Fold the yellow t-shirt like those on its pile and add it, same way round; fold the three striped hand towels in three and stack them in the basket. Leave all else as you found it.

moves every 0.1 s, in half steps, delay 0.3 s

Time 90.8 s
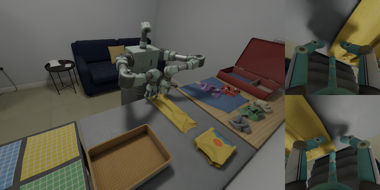C537 R530667457501600500412501547044t500470647i526515647m474515647e483594407 L564667478499600500504500400044t500530646i526485647m474485647e627589501

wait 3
R499500501 L499500501
R499504501 L499502501
R499506501 L499504501
R499506501 L499506501
R499506501 L499506501
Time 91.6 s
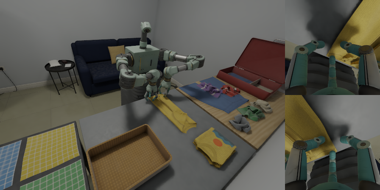C537 R530668457500600500412500547044t500470647i526515647m474515647e484594407 L564668478500600500503500400044t500530646i526485647m474485647e627590501

R499506501 L499506501
Rm500500499 L499506501
L499508501
L500506500m499501500
R499502501t500499500 L500504500t500500501
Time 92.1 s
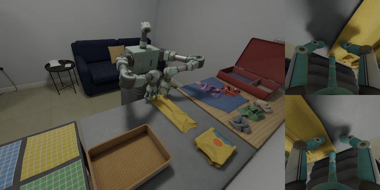C537 R530669457500600500412500547044t500470647i526515647m474515647e484595407 L564669478500600500503500400044t500530646i526485647m475485647e627591501

R499504501
Rm500500501 Lt500500501m498501501
Rt500499500
hold
Rm500501501
hold
Lm498501502
Lm497501502
hold
Rt500499501m499501502 Lt500501500
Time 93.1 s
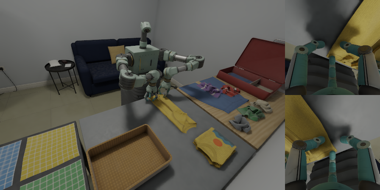C537 R530669458501600500412500547043t500470646i526515647m474515646e484595407 L564669478499600499503499400044t500530647i526485647m475485646e627591501

Rt500503501i496498500m502499501 Lt500495500i496503500m502503501
R500502500t500504501i496497500m504498501 L501502499i495503500m504503500
R503504497t500505500i496497500m504497500 L501504496t500495500
R504504496t500506500i496497500m504497500 L504504493t500494500i495503500m504503500
R505504494t500506500i495498500m504497500 L502504491t500494500i495503500m504503500
R505502494t500505500i495498500m504497500 L502502491t500495500i495503500
R505502494t500506500i495498500m504498500 L502504491t500494500i495503500m503503501
R505504494t500506500i495497500m504498500 L504504493t500494500i495503500m503503501
